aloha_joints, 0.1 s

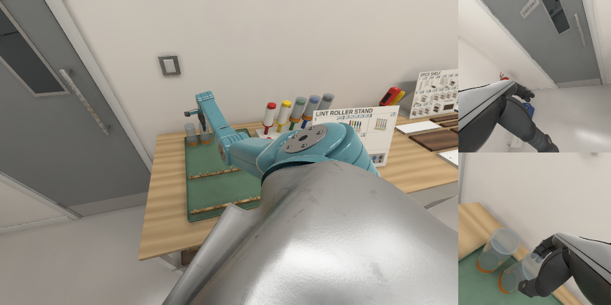R joints 46 23 24 55 -7 -67 10, 564 -583 120, 0 0 -100, 73 -68 0, 50, tips 15 13 124, 21 78 125, 4 78 125. L joints 104 56 -50 98 78 -109 35, 458 334 529, 0 0 -100, -100 0 0, 96, tips 15 12 123, 21 -106 124, 4 -106 125. Torso joints 421. Base. Head -58 46. Camera 78 -69 619, 37 -59 -72, -85 -53 0
[1.817, 0.978, -0.876, 1.711, 1.358, -1.904, 0.610, 1.00, 0.015, 0.012, 0.123, 0.021, -0.106, 0.124, 0.004, -0.106, 0.125, 0.808, 0.407, 0.424, 0.960, -0.124, -1.161, 0.176, 0.53, 0.015, 0.013, 0.124, 0.021, 0.078, 0.125, 0.004, 0.078, 0.125, 0.421, 0.000, 0.000, 0.000, -1.015, 0.799]

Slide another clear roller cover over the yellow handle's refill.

[1.817, 0.979, -0.876, 1.712, 1.358, -1.904, 0.610, 1.00, 0.015, 0.012, 0.123, 0.021, -0.106, 0.124, 0.004, -0.106, 0.125, 0.827, 0.414, 0.420, 1.027, -0.122, -1.245, 0.163, 0.36, 0.017, 0.040, 0.119, 0.020, 0.059, 0.122, 0.004, 0.067, 0.122, 0.421, 0.000, 0.000, 0.000, -1.014, 0.799]
